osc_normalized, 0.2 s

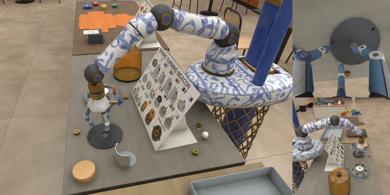R 639 115 39, -3 0 -100, 64 77 -2, 66, tips 0 -42 146, 35 20 146, -35 20 146. Base. Camera 635 848 722, -20 -77 -60, -97 23 4

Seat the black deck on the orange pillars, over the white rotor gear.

[0.016, -0.029, -0.004, -0.010, -0.004, -0.097, 0.02, 0.000, -0.006, 0.001, 0.000, 0.000, 0.000, 0.000, 0.000, 0.000, 0.000, 0.000, 0.000]
